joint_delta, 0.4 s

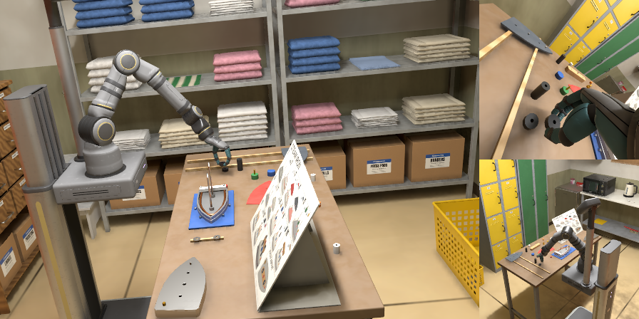R joints -49 31 -28 117 128 -21 -76, 488 101 49, 0 0 -100, 87 -50 0, 20, tips 13 20 104, 20 53 105, 6 52 106. Torso joints 577. Base. Camera 584 -1634 728, -2 93 -36, 100 -2 -9

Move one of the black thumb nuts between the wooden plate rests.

R394524559453556385570485t500506499i500498499m500497499 B500500500
